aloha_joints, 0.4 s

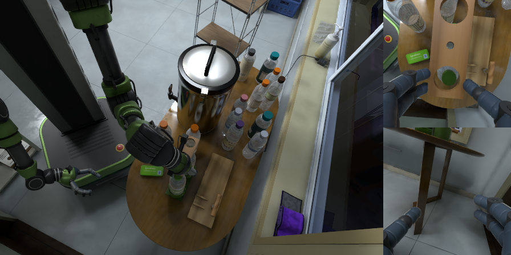R joints 6 -11 47 75 -73 -62, 319 -36 352, 69 70 -20, 71 -60 36, 76, tips 0 -47 145, 12 46 147, -12 46 146. L joints -1 16 117 -33 -102 -160, 526 295 728, -12 16 -98, 78 63 1, 46, tips 0 31 144, 12 -32 146, -12 -32 146. Torso joints 354. Base. Camera 717 173 1435, -38 29 -88, 46 88 9
[-0.013, 0.273, 2.038, -0.573, -1.778, -2.796, 0.36, 0.000, 0.031, 0.144, 0.012, -0.032, 0.146, -0.012, -0.032, 0.146, 0.101, -0.192, 0.819, 1.312, -1.270, -1.075, 0.60, 0.000, -0.047, 0.145, 0.012, 0.046, 0.147, -0.012, 0.046, 0.146, 0.354, 0.000, 0.000, 0.000]

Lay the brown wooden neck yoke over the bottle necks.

[-0.034, 0.113, 2.244, -0.600, -1.838, -2.814, 0.25, 0.000, 0.003, 0.135, 0.012, -0.008, 0.139, -0.012, -0.008, 0.140, 0.100, -0.190, 0.816, 1.313, -1.270, -1.075, 0.60, 0.000, -0.047, 0.145, 0.012, 0.046, 0.147, -0.012, 0.046, 0.146, 0.354, 0.000, 0.000, 0.000]
